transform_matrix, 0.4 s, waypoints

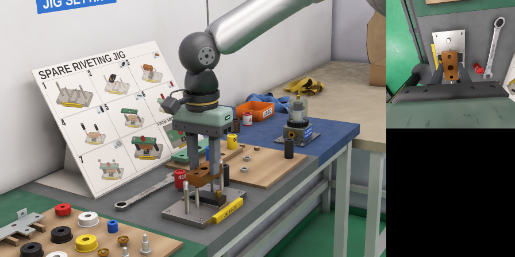R 455 493 90, 0 0 -100, 100 -1 0, 36. Camera -113 1349 495, 54 -78 -30, -83 -56 -4
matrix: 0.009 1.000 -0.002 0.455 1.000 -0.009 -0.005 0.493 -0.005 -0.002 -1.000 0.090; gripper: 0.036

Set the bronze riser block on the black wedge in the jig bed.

matrix: 0.002 1.000 -0.004 0.456 1.000 -0.002 0.004 0.492 0.004 -0.004 -1.000 0.089; gripper: 0.000
